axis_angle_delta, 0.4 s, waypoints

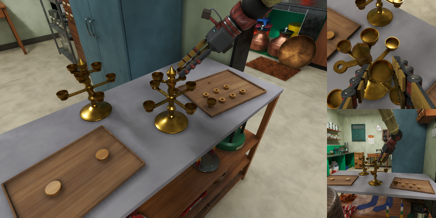R 678 -234 1027, 51 44 -74, 65 -76 0, 40. Camera 260 232 1348, 59 -51 -63, -67 -74 -2

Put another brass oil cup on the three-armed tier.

position: 0.0 -0.1 -1.2; rotation: 0.00 -0.03 -1.00 0.1; gripper: 3.0
